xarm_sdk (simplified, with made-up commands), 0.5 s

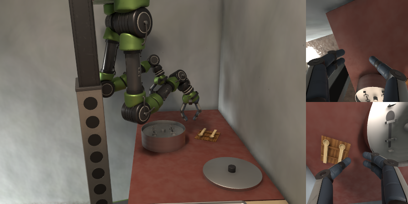R 405 -53 920, -1 1 -100, -95 33 1, 28, tips 0 -23 145, 12 22 146, -12 22 146. L 313 249 964, -14 11 -98, 81 -56 -18, 58, tips 0 38 145, 12 -37 147, -12 -37 147. Base. Camera -135 -1310 1448, 24 92 -30, 96 -26 -3
right.set_servo_cartesian([405.4, -52.6, 919.8, 179.4, 0.3, -109.0])
right.set_gripper_position(185)
right.move_thumb(0.0, -23.1, 145.3)
right.move_index(11.5, 21.6, 146.1)
right.move_middle(-11.5, 21.5, 146.1)
left.set_servo_cartesian([313.4, 249.1, 963.7, -169.8, -0.7, 55.1])
left.set_gripper_position(393)
left.move_thumb(0.0, 38.5, 145.2)
left.move_index(11.5, -37.0, 146.6)
left.move_middle(-11.5, -36.9, 146.6)
base.move(0.0, 0.0, 0.0)

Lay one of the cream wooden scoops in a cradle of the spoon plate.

right.set_servo_cartesian([484.1, -48.7, 856.8, 180.1, -0.2, -130.7])
right.set_gripper_position(183)
right.move_thumb(0.0, -23.0, 145.4)
right.move_index(11.5, 21.0, 146.0)
right.move_middle(-11.5, 21.6, 146.1)
left.set_servo_cartesian([313.8, 249.3, 963.4, -169.7, -0.7, 55.1])
left.set_gripper_position(397)
left.move_thumb(0.0, 38.7, 145.2)
left.move_index(11.5, -36.7, 146.7)
left.move_middle(-11.5, -37.3, 146.6)
base.move(-0.1, -0.1, 0.0)
